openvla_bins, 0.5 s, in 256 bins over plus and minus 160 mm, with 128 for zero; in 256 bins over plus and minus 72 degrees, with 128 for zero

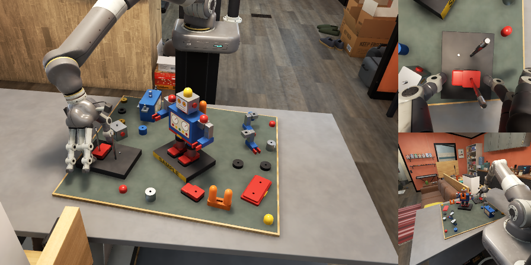R -318 47 1058, 24 83 51, -29 56 -78, 82, tips 0 -53 176, 30 123 158, 0 53 178, -30 123 159. Base. Camera 752, 5 -80 -60

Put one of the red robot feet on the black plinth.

149 120 108 127 129 132 57 128 145 126 128 122 133 128 99 124 128 121 134 128 128 128
